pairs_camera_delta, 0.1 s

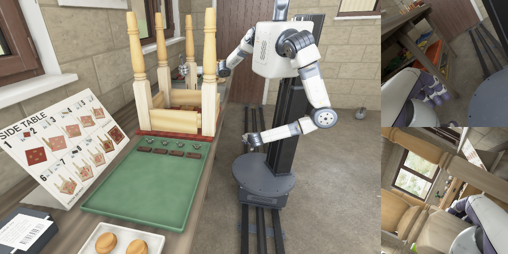R -1 -413 1389, 67 8 -73, -71 36 -61, 54, tips 15 12 125, 21 81 125, 3 81 125, -13 81 122, -27 93 107. L 380 119 1280, 11 67 73, 0 74 -68, 34, tips 15 -22 124, 21 -72 126, 4 -71 125, -13 -72 122, -27 -74 109. Base. Camera 1284, -3 -88 -47

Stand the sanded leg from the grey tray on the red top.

R: position x=-1 y=-22 z=-12 rotation rx=-0.1 ry=+0.0 rz=+0.1 grip=-15 thumb thumb_x=+4 thumb_y=+41 thumb_z=-12 index index_x=-1 index_y=-21 index_z=-4 middle middle_x=+1 middle_y=-16 middle_z=-3 ring ring_x=+0 ring_y=-6 ring_z=-1 little little_x=+0 little_y=-8 little_z=+3 | L: position x=+0 y=+0 z=+0 grip=+1 thumb thumb_x=+0 thumb_y=+1 thumb_z=+0 index index_x=+0 index_y=+0 index_z=+0 middle middle_x=+0 middle_y=+0 middle_z=+0 ring ring_x=+0 ring_y=+0 ring_z=+0 little little_x=+0 little_y=+1 little_z=+0 | base forward=+0 left=+0 turn_left=+0.0
